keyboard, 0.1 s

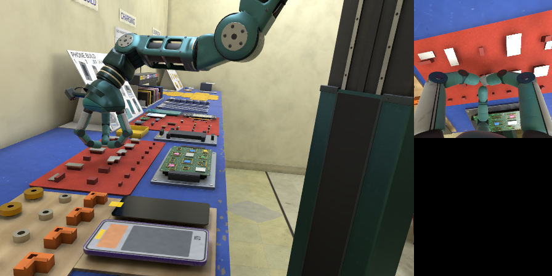R -230 217 661, 0 100 0, 69 0 73, 16, tips 0 -17 136, 14 8 137, -15 8 136. Base. Camera 262, 2 25 97, 100 -9 0

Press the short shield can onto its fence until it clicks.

> d6 w4 q9 x15
